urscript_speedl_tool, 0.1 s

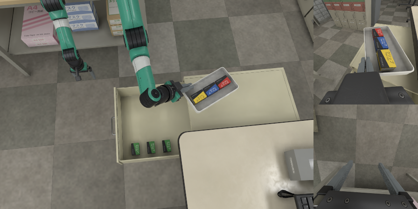R -411 1178 573, 0 100 0, -100 0 -9, 80. L 140 912 400, 69 58 43, 53 0 -85, 3. Base. Camera 1670, -1 94 33, 100 1 0

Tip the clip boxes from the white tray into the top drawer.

speedl(in_tool([0.000, 0.000, 0.000, 0.00, 0.00, 0.00]), a=5) # right
rq_move(0) # right
speedl(in_tool([-0.003, 0.003, -0.046, -0.30, 0.15, 0.51]), a=5) # left
rq_move(254) # left
set_base([0.000, 0.000, 0.00])
